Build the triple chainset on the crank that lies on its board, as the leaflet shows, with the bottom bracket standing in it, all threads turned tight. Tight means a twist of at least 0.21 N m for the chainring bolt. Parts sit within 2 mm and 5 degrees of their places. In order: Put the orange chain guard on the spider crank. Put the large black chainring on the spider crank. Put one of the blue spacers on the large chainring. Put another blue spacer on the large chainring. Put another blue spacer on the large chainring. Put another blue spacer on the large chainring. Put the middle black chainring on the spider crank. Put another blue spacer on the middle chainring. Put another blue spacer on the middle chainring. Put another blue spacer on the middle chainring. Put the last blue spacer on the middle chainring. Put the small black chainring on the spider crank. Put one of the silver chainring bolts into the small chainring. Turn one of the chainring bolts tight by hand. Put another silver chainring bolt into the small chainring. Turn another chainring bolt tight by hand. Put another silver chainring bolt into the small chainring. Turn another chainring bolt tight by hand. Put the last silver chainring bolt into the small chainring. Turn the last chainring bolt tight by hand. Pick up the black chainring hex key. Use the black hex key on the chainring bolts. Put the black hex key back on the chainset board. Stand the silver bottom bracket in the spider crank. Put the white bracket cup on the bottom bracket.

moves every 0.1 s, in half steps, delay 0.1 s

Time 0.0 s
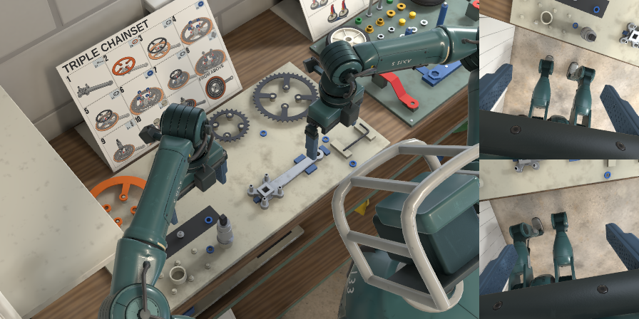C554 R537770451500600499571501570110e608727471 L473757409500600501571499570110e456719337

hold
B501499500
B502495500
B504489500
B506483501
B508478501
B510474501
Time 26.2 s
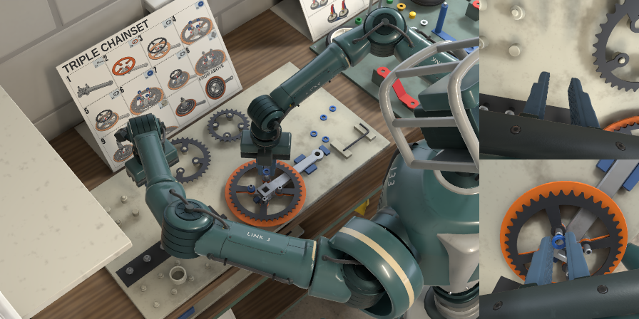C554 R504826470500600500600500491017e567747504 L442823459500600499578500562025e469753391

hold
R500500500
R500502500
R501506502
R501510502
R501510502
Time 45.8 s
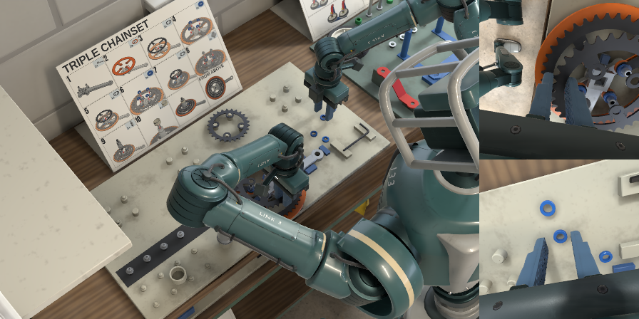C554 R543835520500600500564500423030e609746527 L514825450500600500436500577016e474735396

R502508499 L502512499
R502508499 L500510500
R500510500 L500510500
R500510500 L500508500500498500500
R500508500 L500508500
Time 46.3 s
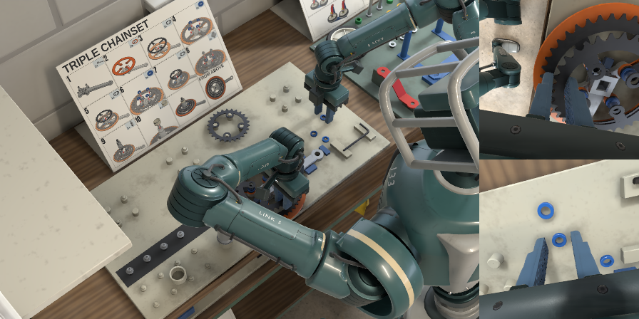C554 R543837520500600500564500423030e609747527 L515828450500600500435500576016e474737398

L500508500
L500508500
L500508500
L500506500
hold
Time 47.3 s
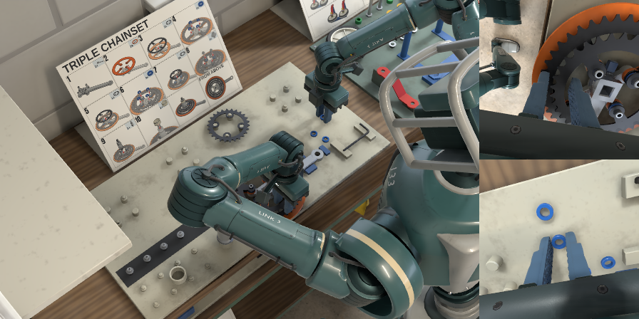C554 R543838520500600500564500423017e609747527 L515831450500600500435500576025e474739399

R500498500 L500496500
R500494500 L500488500
R495488493 L497478495500498500500
R479482473e481486494 L487466477500490500500
R460478450e459480487 L476458455500478500500
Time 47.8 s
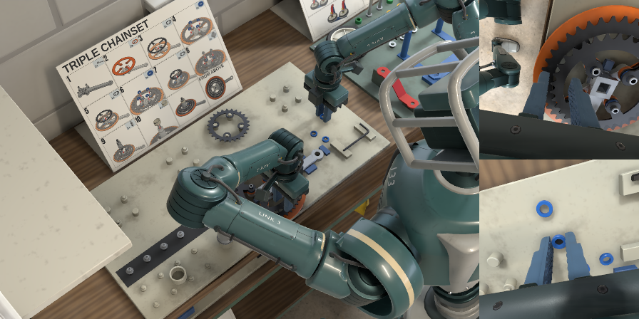C554 R542836519500600500564500423017e609747527 L514827449500600500434500575025e474738397

R443476428e438484480 L462452434500468500500
R434478415e429488474 L451448422499462498500
R429480408e421492467 L444444422499458498500
R429480408e421492460 L437444430500456500500e497508373
R429480408e422492454 L426444442498456501500e501526385
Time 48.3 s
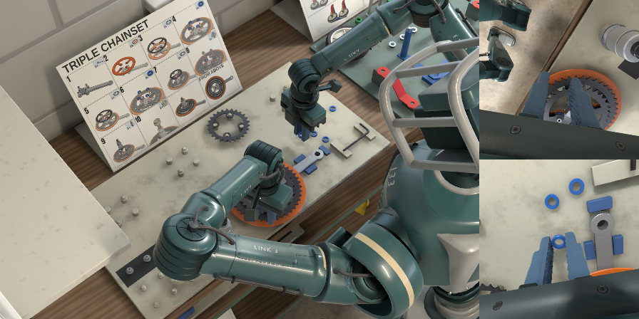C554 R525830498500600500564500423017e592743521 L502813431500600501413500549025e471732371

R429482408e423496449 L417446450497456499500e509522401
R430482410 L409448461497458499500e514512422
R436486418 L413454470498462501500
R451498437 L432472479498470501500
R467508460 L455490487498480501500
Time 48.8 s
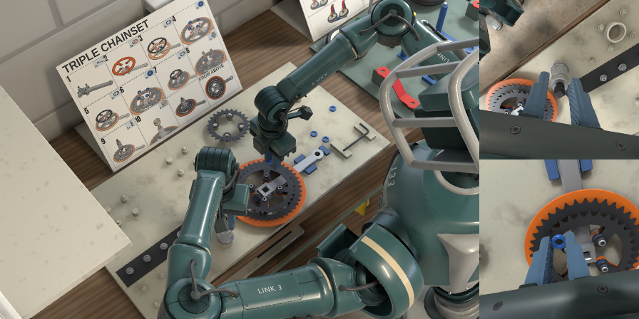C554 R507825474500600500564500423017e571743506 L480800420500600501401500513025e473737346

R485506481499500503500 L477498494498490501500
hold
hold
L500500500500500500500
hold
R500504500500498500500
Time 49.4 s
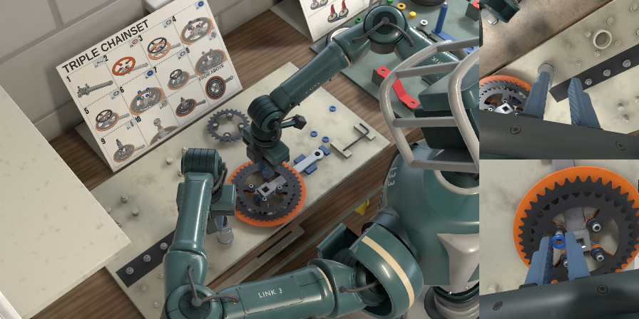C554 R504826471499600500563500423017e567744502 L475799419500600500400500507025e474738344

R501508502
R501510502
R501510502499498498500
R500510500
R500510500500500500500
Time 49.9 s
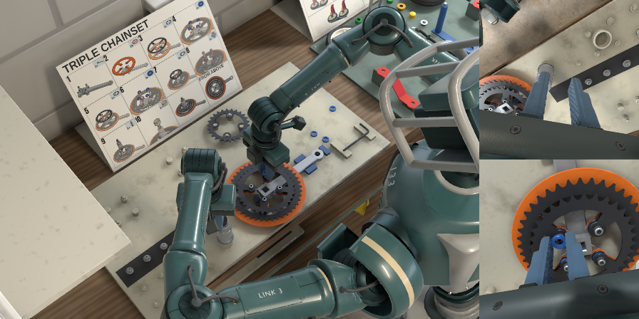C554 R504829471500600499565500424017e567745503 L475799419500600500400500507025e474738344

R500510500
R500510500
hold
hold
R500500500500500500513
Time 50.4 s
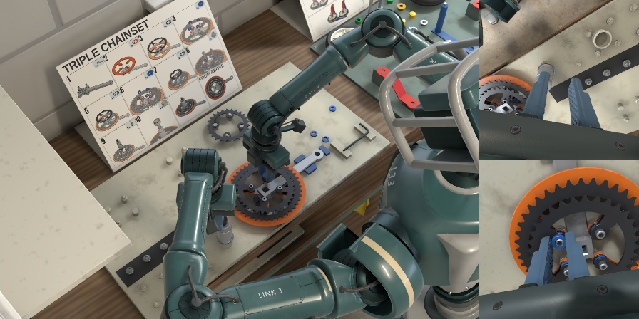C554 R504831471500600500565500424017e566747502 L475799419500600500400500507025e474738344

hold
hold
hold
hold
R500494500
R500482500
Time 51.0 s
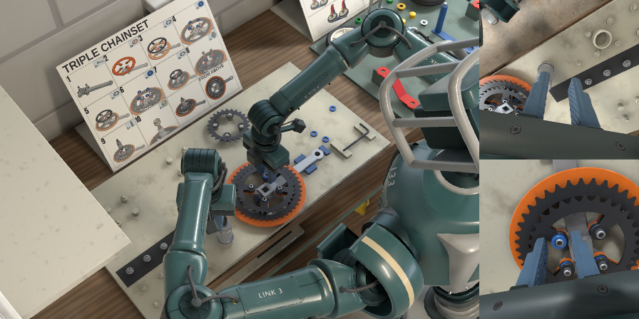C554 R504831471500600500565500424030e566747502 L475799419500600500400500507025e474738344

R510472510500504500500
R523468526500512500500
R541484549500520500500
R559506571500530500500
R571522582502534499500
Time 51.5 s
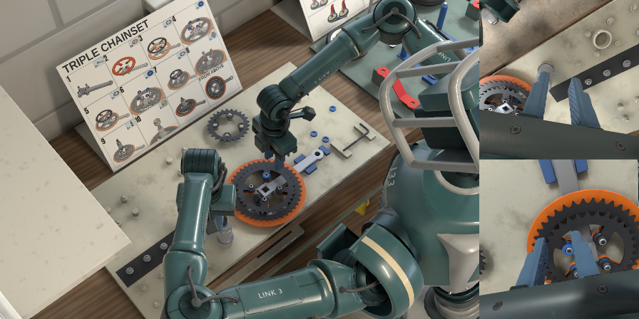C554 R511825478499600500556500417030e572742507 L475799419500600500400500507025e474738344

R574524585502536499500e572492548
R572524584500536500500e574494544
R571524582500536500500e573500539 L500500500
R562520572500530500500e562504530
R548516555499522498500
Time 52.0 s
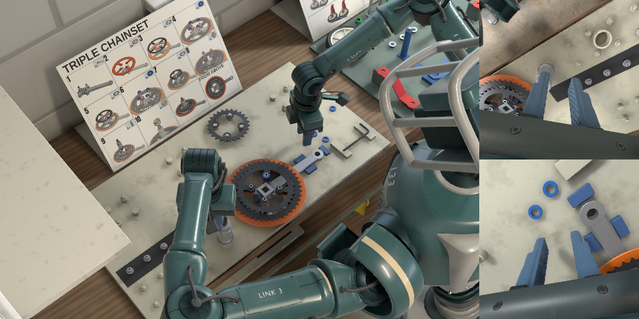C554 R532832502499600500523500403030e595741522 L475799419500600500400500507025e474738344

R528508534501514497500
hold
R501500502
hold
hold
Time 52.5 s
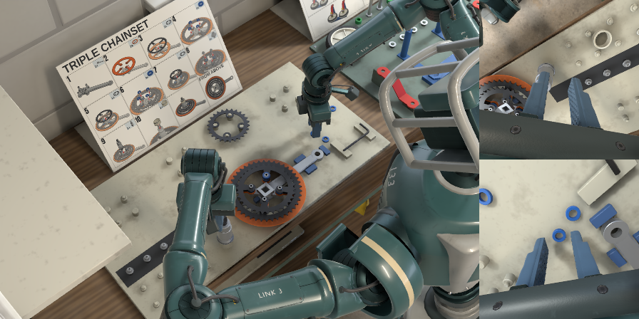C554 R536833507501600500517500401030e599742523 L475799419500600500400500507025e474738344

R500508500501500502500
R498516501
R500520500498498501500
R500518500
R500514500
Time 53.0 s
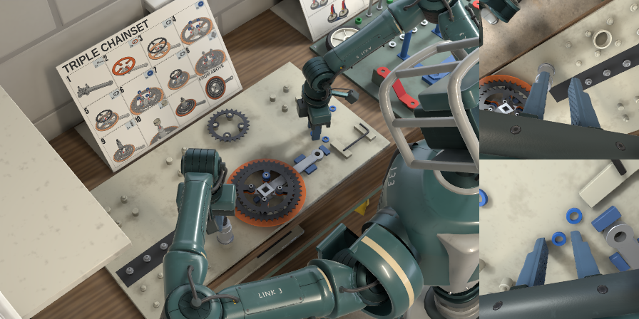C554 R536837507500600500518500402030e598743523 L475799419500600500400500507025e474738344

hold
hold
R500500500500500500470
hold
hold
hold
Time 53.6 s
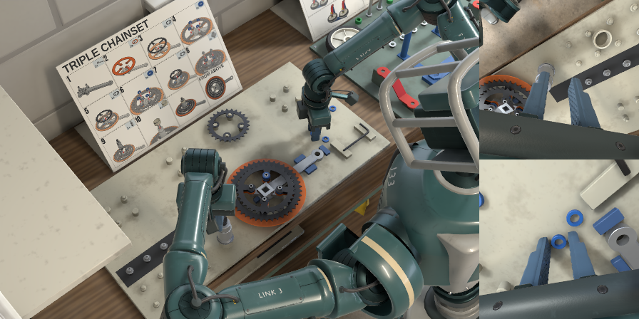C554 R536838507500600500518500402019e598744523 L475799419500600500400500507025e474738344

hold
R500496500
R500490500
R494476487
R483460468
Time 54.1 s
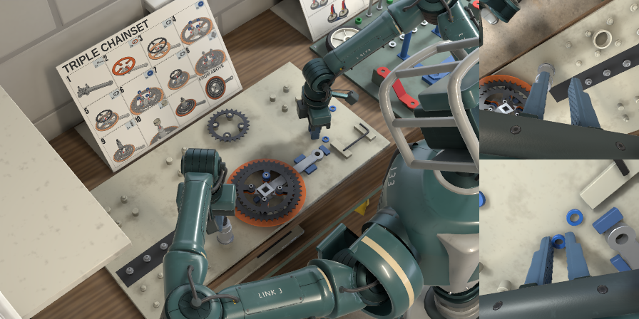C554 R536836506500600500518500402016e598743523 L475799419500600500400500507025e474738344

R467460438
R455472410502500499500
R446482394e419482454
R444484391
R445486392
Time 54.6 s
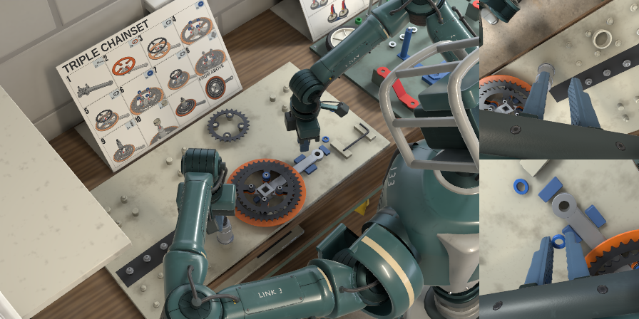C554 R526829488500600501518501402016e586739516 L475799419500600500400500507025e474738344

R446488394
R453494411
R467506435
R481508465498502501500
R492504488
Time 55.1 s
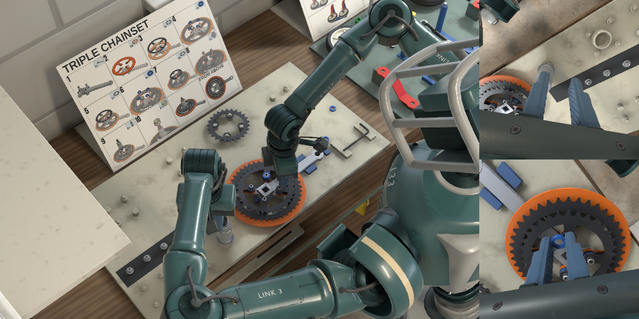C554 R513827463500600501518501402016e568740502 L475799419500600500400500507025e474738344

R499500498
hold
hold
R500502500
R500506500500498500500
R500508500
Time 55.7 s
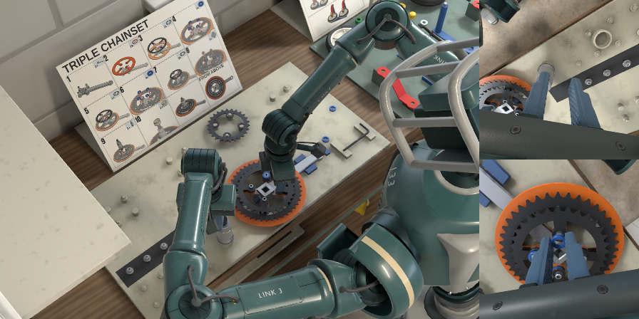C554 R512827461500600500517500401016e567740501 L475799419500600500400500507025e474738344

R502508499
R502508499
R500510500
R500510500
R500510500
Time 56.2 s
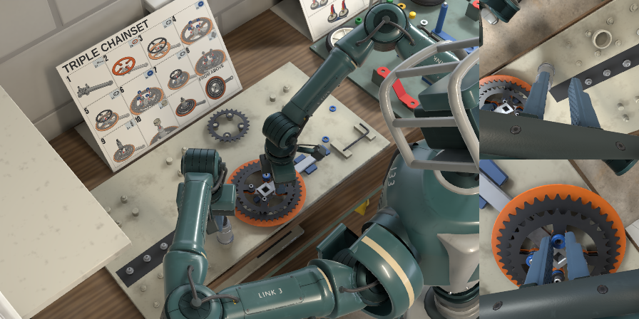C554 R512829461500600500517500402016e566741501 L475799419500600500400500507025e474738344

R500508500
hold
hold
R500502500500500500510
hold
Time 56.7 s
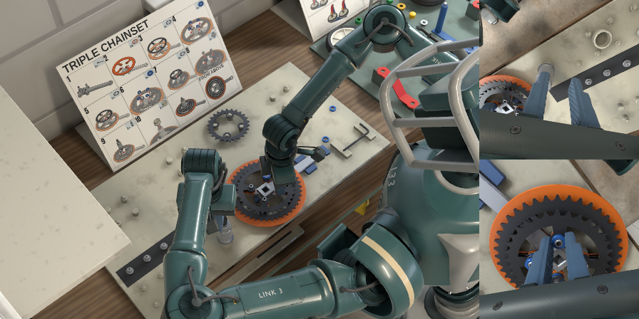C554 R512831461500600500517500402016e566742501 L475799419500600500400500507025e474738344

hold
hold
R500496500
R500486500
R503476505500504500500
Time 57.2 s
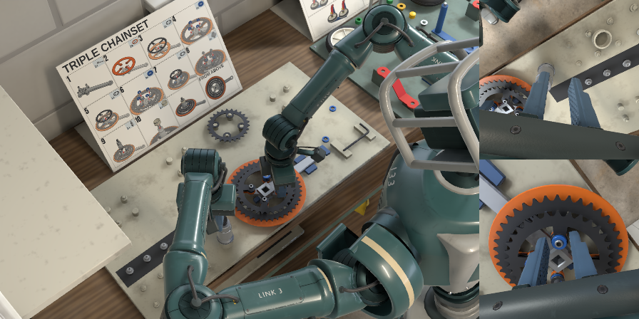C554 R512830461500600500517500402026e566742501 L475799419500600500400500507025e474738344

R514468520500516500500
R527472535500532500500e534464520
R540490555500550500500e543470531
R549508568500562500500
R553516573500566500500
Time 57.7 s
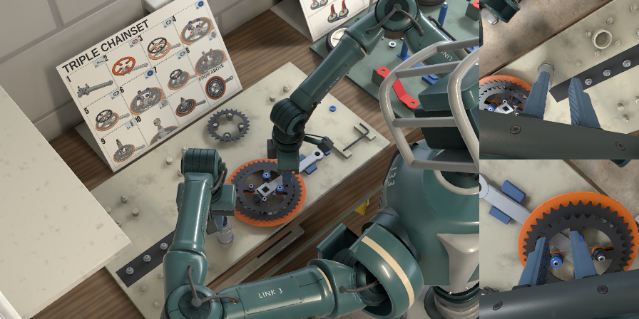C554 R517825468500600500494500400026e573736506 L475799419500600500400500507025e474738344

R553518573500568500500
R553516573500568500500
R555516572500566500500
R552518571500566500500e566514539
R551516570500564500500e571534543
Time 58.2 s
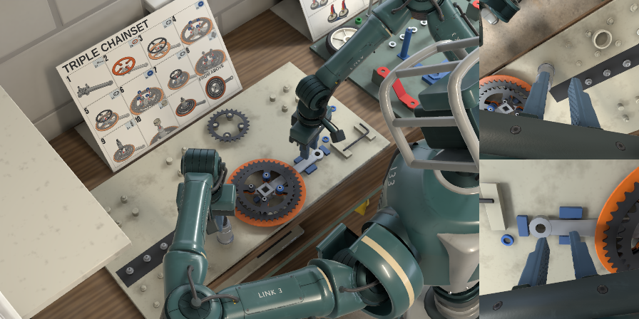C554 R534830490499600500432500427026e593735519 L475799419500600500400500507025e474738344

R545514561502556499500e564534536
R535510547502542499500e549528525
R517506525500522500500
hold
hold
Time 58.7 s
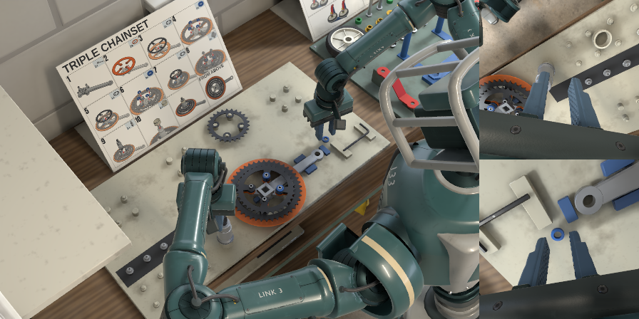C554 R542833502500600500409500458026e604741525 L475799419500600500400500507025e474738344

hold
R500500500502500499504
hold
R502504499
R503512498
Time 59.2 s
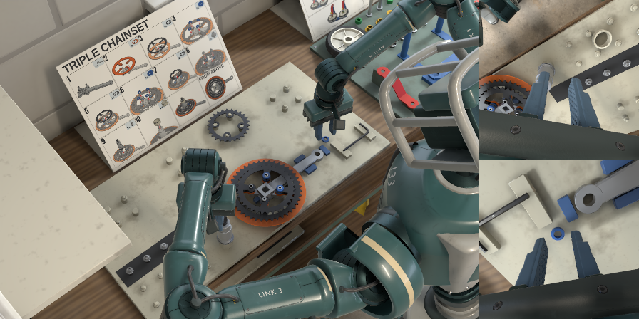C554 R542833502500600501409500458030e603741524 L475799419500600500400500507025e474738344

R503520498
R502522499
R500518500
hold
R500502500
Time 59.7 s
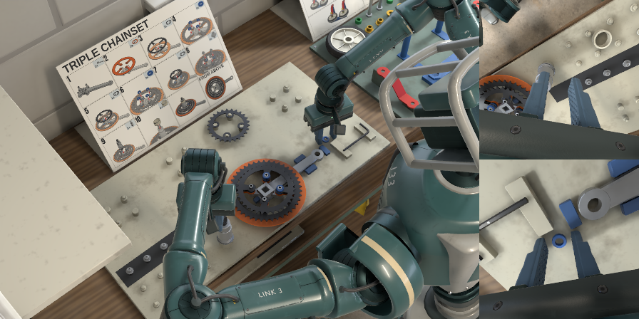C554 R543837502500600501409500458030e602743525 L475799419500600500400500507025e474738344

hold
hold
R500500500500500500470
hold
hold
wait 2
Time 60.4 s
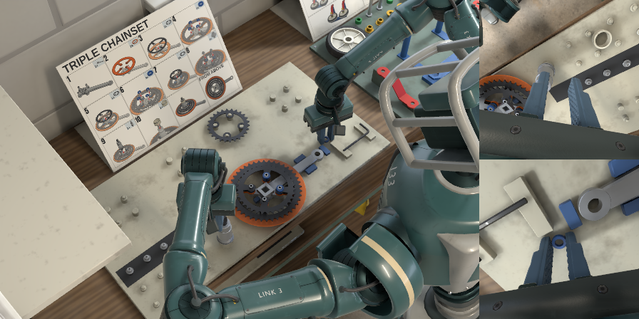C554 R543838502500600501409500458017e602743525 L475799419500600500400500507025e474738344

hold
R500496500
R500480500
R494468495
R475470478
R453478460
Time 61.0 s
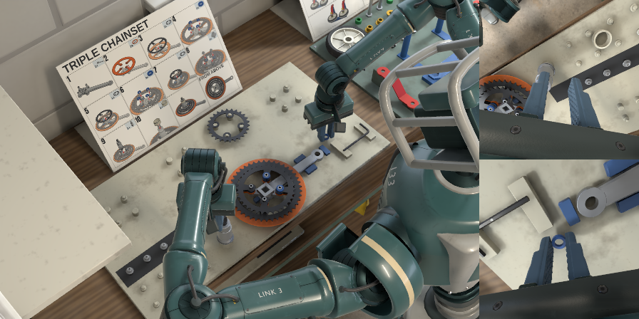C554 R542834501500600501409500458017e603741524 L475799419500600500400500507025e474738344

R430484441
R418486430
R413486427
R413486427e412500444
R413488427
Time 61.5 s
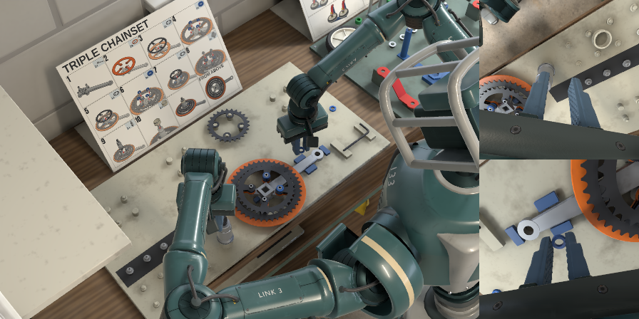C554 R524829486501600501409501458017e584741516 L475799419500600500400500507025e474738344

R413486427
R414488428
R420492434
R440502449
R461508469498500501500
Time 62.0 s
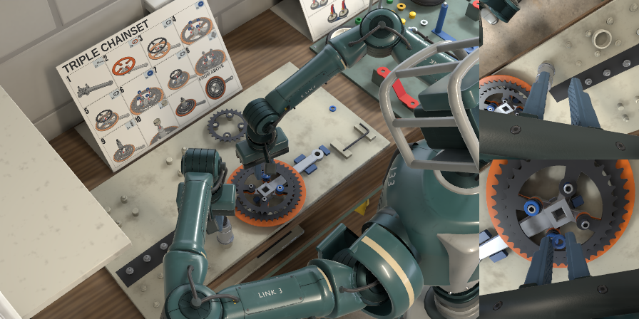C554 R500826467501600501409501458017e563745498 L475799419500600500400500507025e474738344

R481508486
hold
hold
hold
R501502502
R499506503
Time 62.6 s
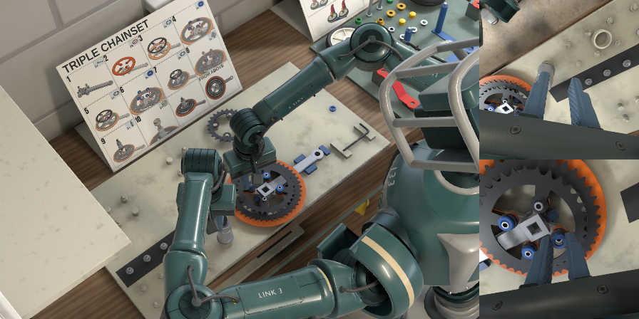C554 R495827462500600500409500458017e559747493 L475799419500600500400500507025e474738344

R501508504
R501508504500498500500
R499508503
R500508500
R500510500
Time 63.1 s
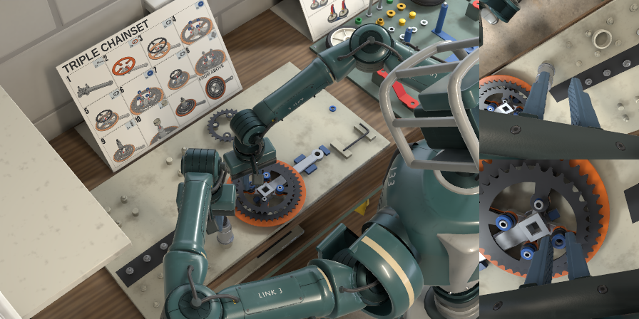C554 R495829463500600500410500457017e559749493 L475799419500600500400500507025e474738344

R500510500
R500508500
hold
hold
R500502500500500500513
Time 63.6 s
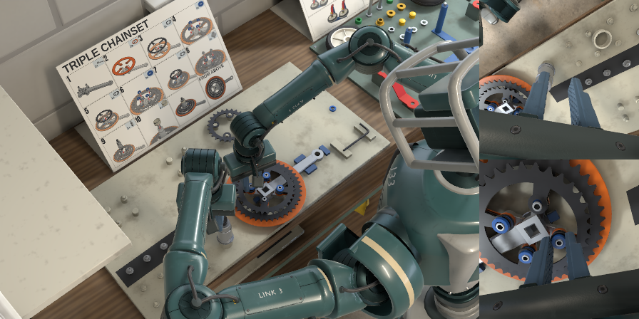C554 R495831463500600500410500457017e559749493 L475799419500600500400500507025e474738344

hold
hold
hold
R500498500
R500488500
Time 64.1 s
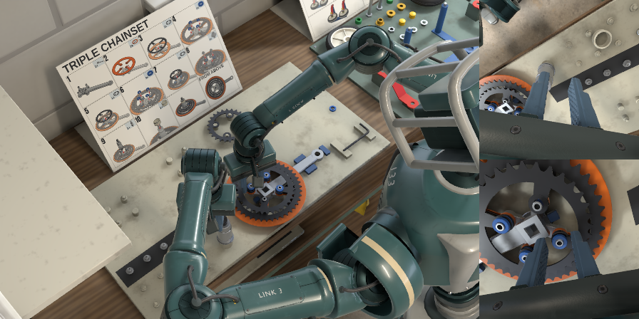C554 R495831463500600500410500457030e559749493 L475799419500600500400500507025e474738344

R506478505
R520468522
R539470546
R560490573
R575508591
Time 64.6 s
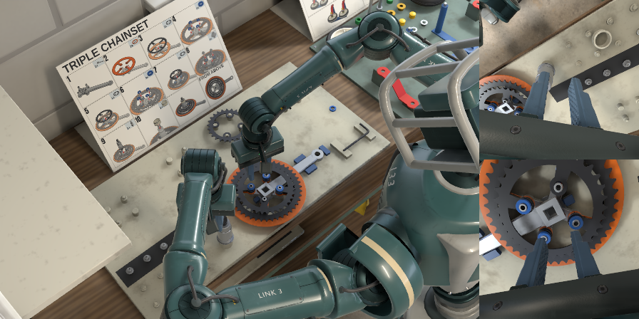C554 R503825473500600500410500457030e567744502 L475799419500600500400500507025e474738344

R583514598500502500500
R583514598
R582516597e585494556
R580516598e586496547
R580516598e590502542
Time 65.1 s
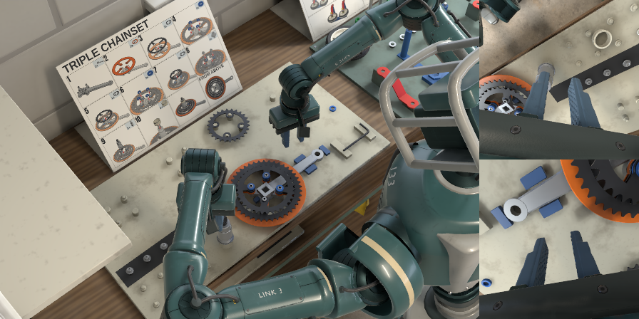C554 R524829496499600500409500458030e586742517 L475799419500600500400500507025e474738344

R582516597e591508537
R582516597e591508529
R578514592
R564512575
R545508554e555528513
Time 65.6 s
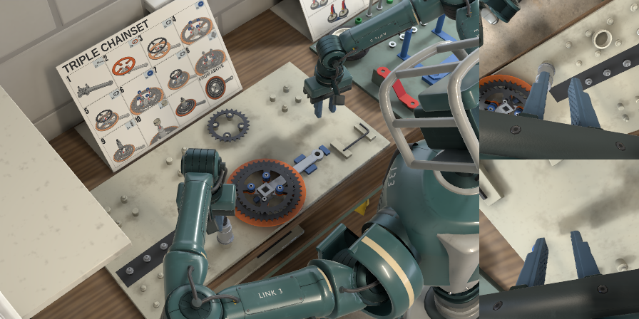C554 R545833522500600500409500458030e610744527 L475799419500600500400500507025e474738344

R524504527
hold
hold
hold
R498510501
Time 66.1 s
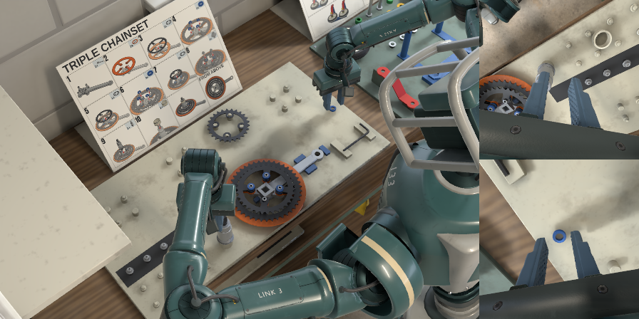C554 R550834527500600500409500458030e618747528 L475799419500600500400500507025e474738344

R498518501
R498520501
R497516499
R499510498
hold
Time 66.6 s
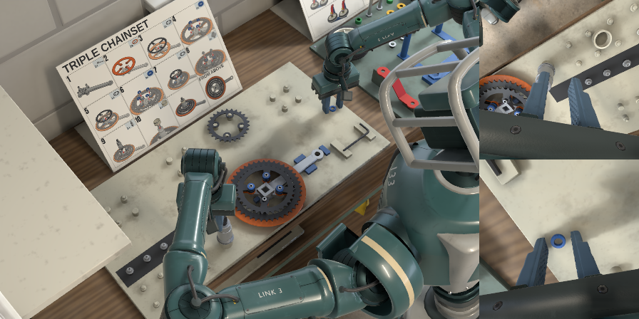C554 R549838527500600500409500458030e617749529 L475799419500600500400500507025e474738344

hold
R500500500500502500470
hold
hold
hold
hold
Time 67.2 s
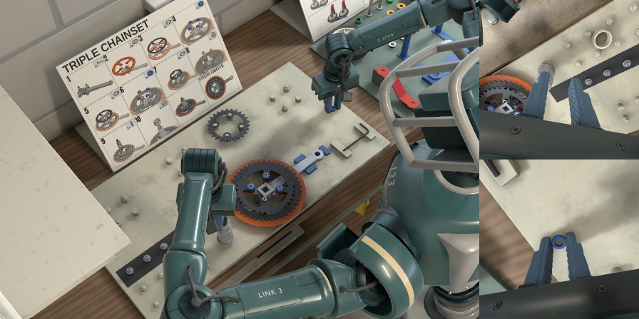C554 R549838527500600500409500459017e616750529 L475799419500600500400500507025e474738344

hold
R500498500
R500494500
R498490497
R487484477
R470480453
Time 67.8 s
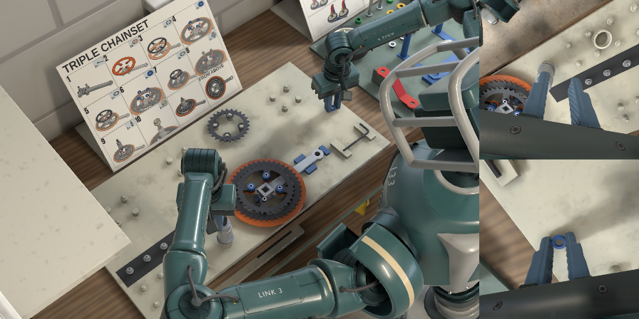C554 R549836526500600500409500459017e617749528 L475799419500600500400500507025e474738344

R453482428
R443486411
R441486405e422486479
R440486403e420482473
R438486404
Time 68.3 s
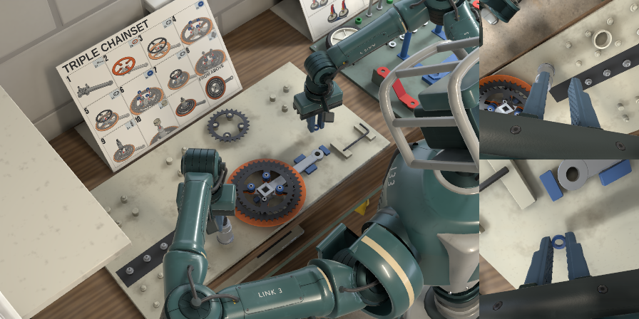C554 R535832505500600501409500459017e602746525 L475799419500600500400500507025e474738344

R438486404
R440486403
R440486403500498500500
R438486404
R438488404
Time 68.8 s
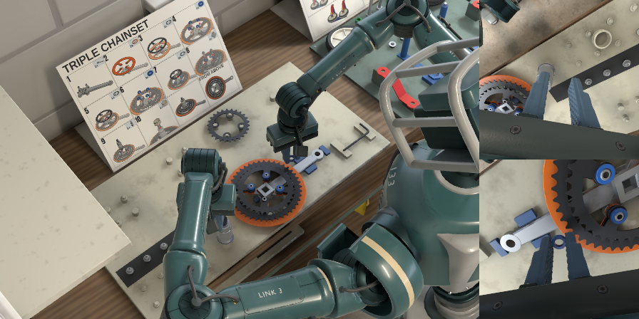C554 R518828478500600501409501458017e580744514 L475799419500600500400500507025e474738344

R441488405498500501500
R445490409
R455500429
R469508451
R484508477
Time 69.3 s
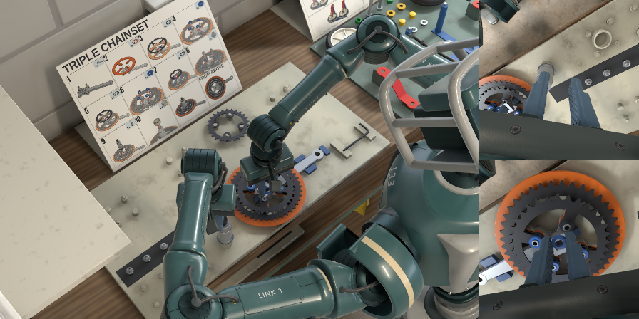C554 R503826455500600500409500458017e561747496 L475799419500600500400500507025e474738344

hold
hold
hold
hold
R500504500
R500508500
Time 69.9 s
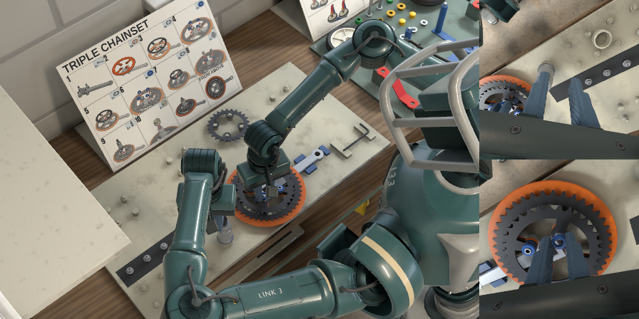C554 R503827454500600500409500458017e560747495 L475799419500600500400500507025e474738344

R502508499
R502508499
R500510500
R500510500
R500510500
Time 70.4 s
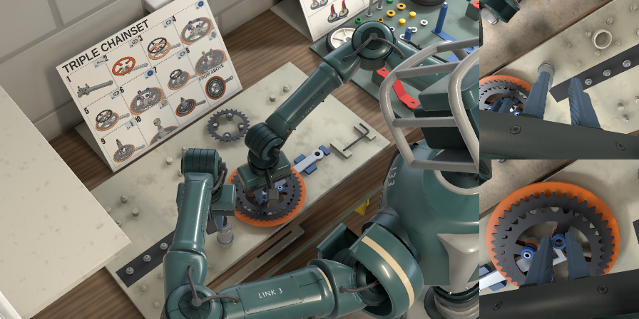C554 R503829454500600500409500458017e560749495 L475799419500600500400500507025e474738344

R500510500
R500508500
hold
R500502500
hold
R500502500500500500517
